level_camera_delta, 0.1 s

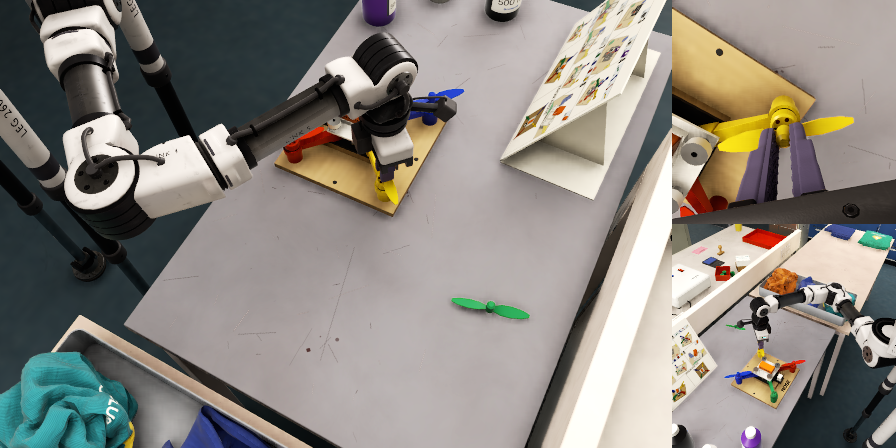R 20 806 545, 0 100 0, 29 0 -96, 12. Base. Camera 896, -6 87 49, 100 7 0

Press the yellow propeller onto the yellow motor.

R500506500500500500488 B500500500
